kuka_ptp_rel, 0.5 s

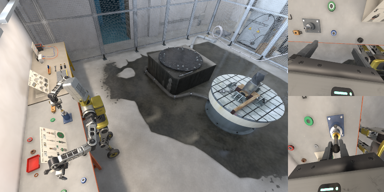R joints 125 60 -114 119 -72 88 -41, 371 -245 248, 1 1 -100, -99 -11 -1, 21. L joints 158 79 -134 70 92 -115 -24, 337 593 343, 0 0 -100, -18 -98 0, 110. Torso joints 477. Base. Camera -85 1143 1570, -32 -61 -73, -89 45 1

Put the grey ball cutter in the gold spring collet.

R: PTP_REL {A1 -0.11, A2 -0.09, A3 0.34, A4 0.09, A5 0.06, A6 0.16, A7 0.25}
R: GRIP(11.0)
L: PTP_REL {A1 0.06, A2 0.05, A3 0.01, A4 -0.07, A5 -0.06, A6 -0.05, A7 -0.10}
